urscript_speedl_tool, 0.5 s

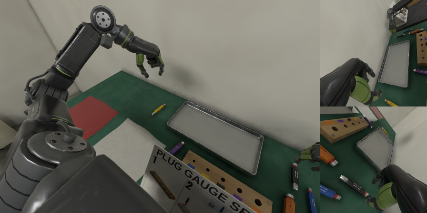R 553 511 180, 8 99 12, -83 0 56, 20, tips 15 22 124, 15 71 125, 6 43 75, -10 40 66, -22 39 60. L -26 278 438, 17 98 1, -98 18 -6, 22, tips 15 -21 124, 15 -73 125, 6 -44 74, -10 -40 66, -22 -39 60. Base. Camera 581, 0 73 69, 100 0 0

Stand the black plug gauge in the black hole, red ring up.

speedl(in_tool([0.007, 0.004, -0.001, 0.00, 0.00, 0.00]), a=5) # right
rq_move(202) # right
set_thumb([0.000, 0.000, 0.000]) # right
set_index([0.000, 0.000, 0.000]) # right
set_middle([0.000, 0.000, 0.000]) # right
set_ring([0.000, 0.000, 0.000]) # right
set_little([0.000, 0.000, 0.000]) # right
speedl(in_tool([0.001, -0.001, 0.000, 0.00, 0.00, 0.00]), a=5) # left
rq_move(196) # left
set_thumb([0.000, 0.000, 0.000]) # left
set_index([0.000, 0.000, 0.000]) # left
set_middle([0.000, 0.000, 0.000]) # left
set_ring([0.000, 0.000, 0.000]) # left
set_little([0.000, 0.000, 0.000]) # left
set_base([0.000, 0.000, 0.000])
